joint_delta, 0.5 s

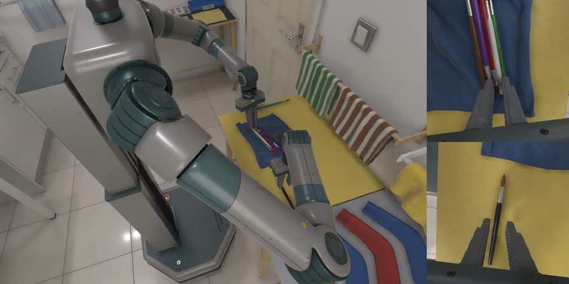R joints 46 44 -79 115 53 -84 -20, 457 -208 805, 0 1 -100, 100 -1 0, 28. L joints 50 40 -87 111 54 -69 -6, 473 132 790, 4 -20 -98, -98 -19 0, 15. Torso joints 827. Base. Camera 132 -585 1641, 12 63 -77, 95 -30 -9

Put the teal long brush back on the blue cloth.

R481496489468478528481496 L516516511512523490498500 B500500500
